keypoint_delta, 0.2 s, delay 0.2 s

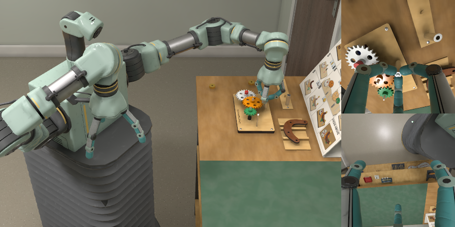R -163 852 968, 0 100 0, 59 0 81, 142, tips 0 -82 147, 71 41 147, -71 41 147. L 349 1108 1461, -2 100 1, 100 2 9, 9, tips 0 12 132, 10 -6 132, -11 -6 132. Base. Camera 1163, 0 63 78, 100 1 0

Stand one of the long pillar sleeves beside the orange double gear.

R500500500500500500500500500 L499510500506500501497500500t500502500i501499500m499499500 B500500500
